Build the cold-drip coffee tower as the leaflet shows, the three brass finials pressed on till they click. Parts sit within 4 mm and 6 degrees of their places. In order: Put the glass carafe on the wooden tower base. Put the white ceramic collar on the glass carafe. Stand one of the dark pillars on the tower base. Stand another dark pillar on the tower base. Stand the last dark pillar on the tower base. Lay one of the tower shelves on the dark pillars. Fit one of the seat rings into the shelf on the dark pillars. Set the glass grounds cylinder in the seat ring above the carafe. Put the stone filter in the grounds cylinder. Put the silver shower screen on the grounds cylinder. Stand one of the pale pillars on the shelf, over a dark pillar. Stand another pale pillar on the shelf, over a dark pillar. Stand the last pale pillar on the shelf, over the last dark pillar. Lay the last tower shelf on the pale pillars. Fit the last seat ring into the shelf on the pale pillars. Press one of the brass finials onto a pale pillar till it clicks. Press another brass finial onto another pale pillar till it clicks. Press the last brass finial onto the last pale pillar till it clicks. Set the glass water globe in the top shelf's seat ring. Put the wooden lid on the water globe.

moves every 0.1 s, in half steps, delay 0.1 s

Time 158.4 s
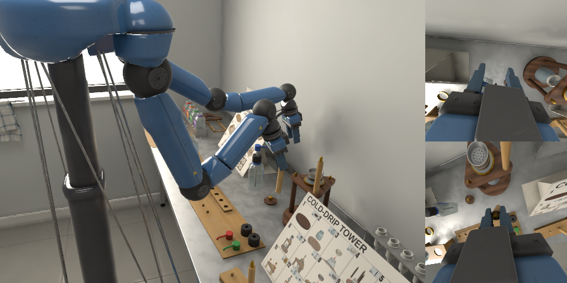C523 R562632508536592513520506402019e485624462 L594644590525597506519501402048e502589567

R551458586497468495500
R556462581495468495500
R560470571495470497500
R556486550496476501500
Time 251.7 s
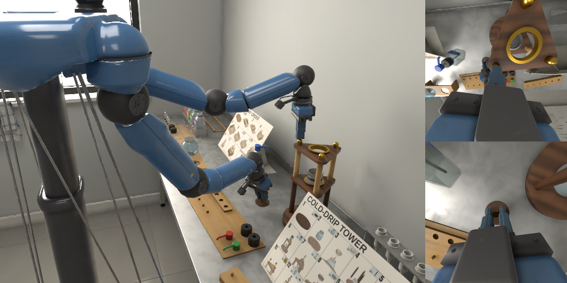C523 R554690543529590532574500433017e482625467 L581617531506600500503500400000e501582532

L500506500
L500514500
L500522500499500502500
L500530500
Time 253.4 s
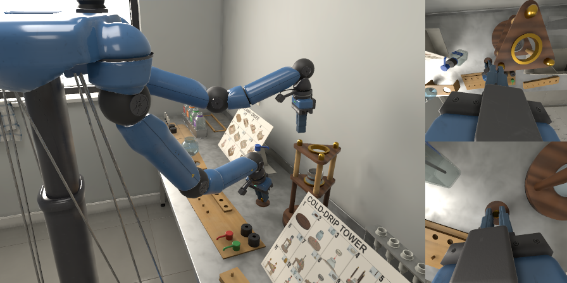C523 R554690543528590532574501433017e483625467 L583611538510599500506499400011e502580535

L479514603502482485540
L472528600503482487540
L466530591503484487532
L455530588503484487500
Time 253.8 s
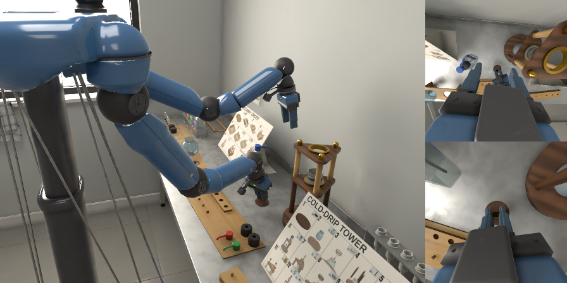C523 R554691543528591532574500433017e482625467 L577614560522597503520499402069e496592545

L448530586503484489500
L443530583504484491500
L439530582504482491500
L436530579504482491500
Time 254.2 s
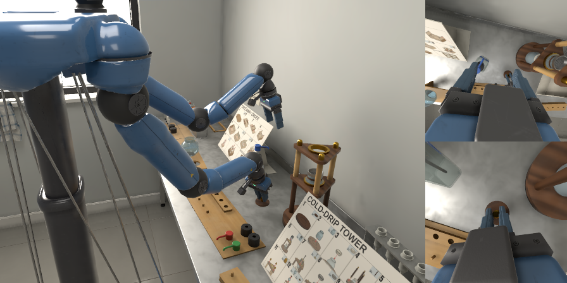C523 R554690543529590532574500433017e482625467 L566620579530595509531499405079e485606553

L432530573504484493500
L427530570504484493500
L424528567504482493500
L420526564505482495500
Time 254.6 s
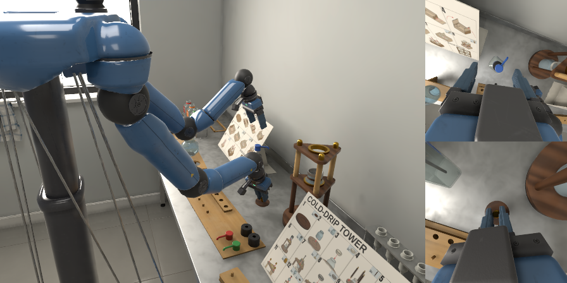C523 R554691543528590532574500433017e482625467 L550627596535593515544499410079e472617558

L417526563503482495500
L416528559503482495500
L416526557505480497500
L413526554505480497500
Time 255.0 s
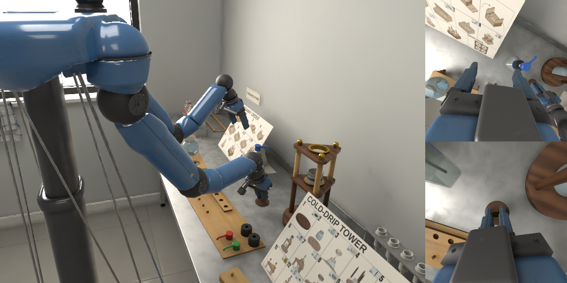C523 R554690543528590532574500433017e482625467 L532633610536591523556499417079e458626560

L410526550503480497500
L409526548503480497500
L409526546503480497500
L406528545502480499500
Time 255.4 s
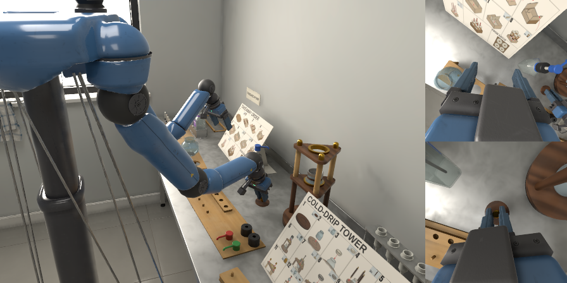C523 R554690543528590532574500433017e482625467 L512639621534589531568499427079e445632559

L406528543502478499500
L405530541502478499500
L405532541501478502500
L409536540499478502500
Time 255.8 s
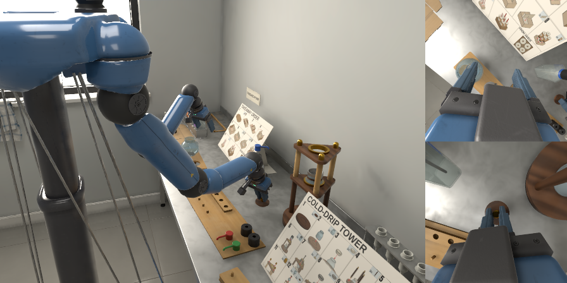C523 R554690543528590532574500433017e482625467 L491646631529588537579499439079e434636556

L415536539499478502500
L431532530499482502500
L452524523499488502500
L476512510
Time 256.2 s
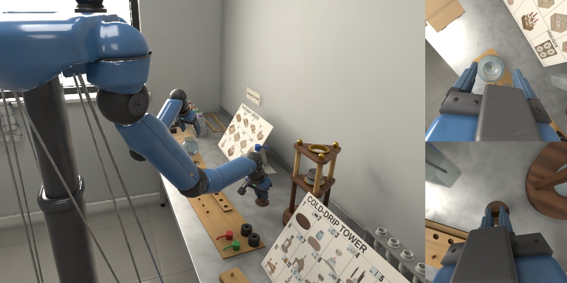C523 R554690543529590532574500433017e482625467 L474653639523589539587500451079e427638554

L494502502501498502500
L500500500
hold
hold
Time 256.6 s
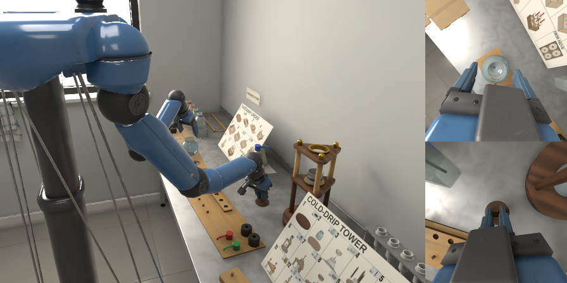C523 R554690543529590532574500433017e482625467 L472654640521589539588500452079e427638553

hold
hold
L501498502
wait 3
L503514495499498498500
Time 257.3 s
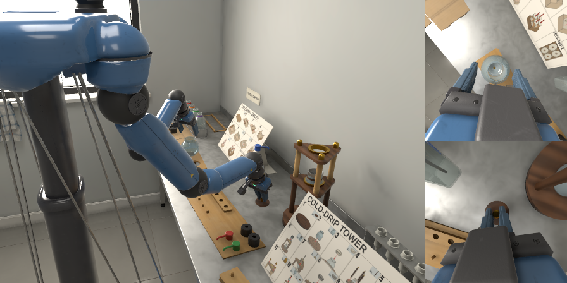C523 R554690543529590532574500433017e482625467 L472654640521589540588500452079e427638554

L506528492501498498500
L505534495
L501532498
L500528500
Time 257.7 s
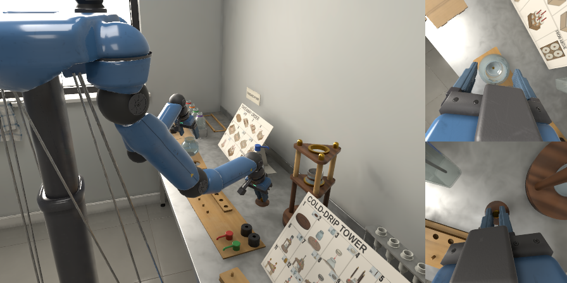C523 R554690543529590532574500433017e482625467 L473659639522589540588500453079e426639551

L500518500
L500508500
hold
hold
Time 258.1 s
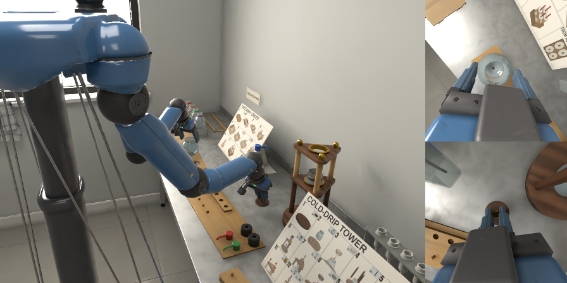C523 R554690543529590532574500433017e482625467 L473664639522589540588500453079e425639549

L500498500500500500460
L500500500500500500460
L500500500500500500460
hold
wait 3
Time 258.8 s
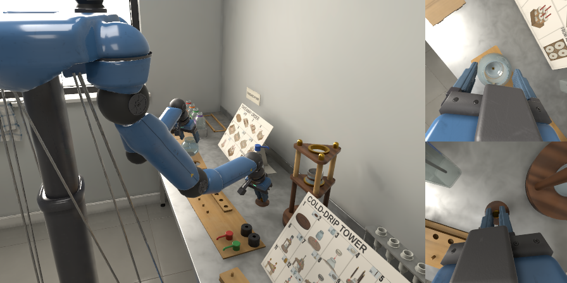C523 R554690543529590532574500433017e482625467 L473664639522589540588500453079e425639549

L498500499500500500460
L499500498500500500490
L500500500500500500490
L500500500500500500490
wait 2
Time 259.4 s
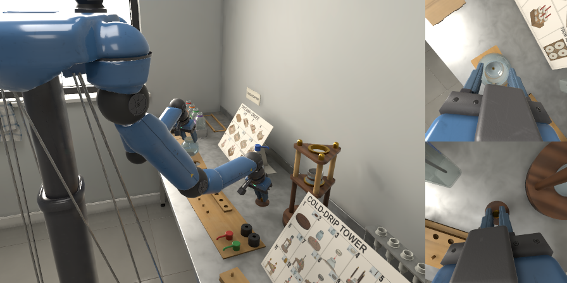C523 R554690543529590532574500433017e482625467 L473664639522589540588500453055e425639549

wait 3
L500478500
L500456500
L500442500
L499440498
